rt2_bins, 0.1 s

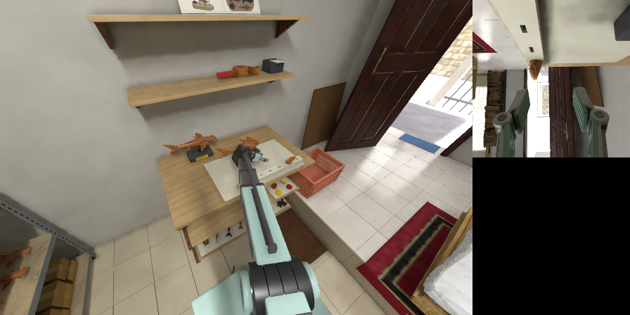R 636 -419 162, 3 -83 -56, 100 4 -1, 53. Base. Camera 28 130 877, 65 -36 -67, -48 -88 0

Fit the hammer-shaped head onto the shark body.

0 123 109 127 135 128 128 114 128 128 128
